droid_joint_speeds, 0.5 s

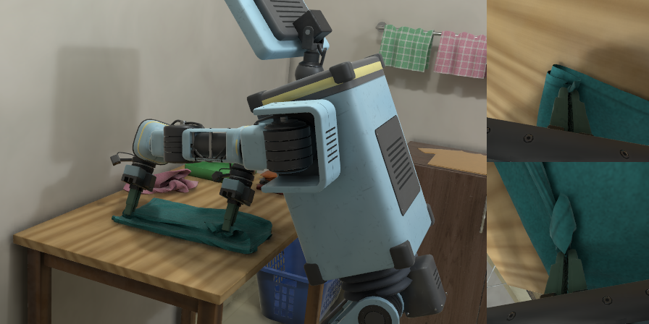R joints 91 34 -94 134 57 -65 107, 294 -9 835, 0 46 -89, -7 -89 -46, 4. L joints 104 -15 -99 33 -109 98 51, 584 24 826, -1 46 -89, 2 -89 -46, 3. Torso joints 415. Base. Camera -366 1504 1461, 37 -89 -26, -91 -40 8

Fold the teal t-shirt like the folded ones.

[0.01, 0.02, 0.00, 0.02, 0.01, 0.00, -0.01, 0.80, 0.00, -0.03, 0.00, -0.04, 0.00, 0.00, -0.01, 0.82, 0.000, 0.000, 0.000, 0.000]
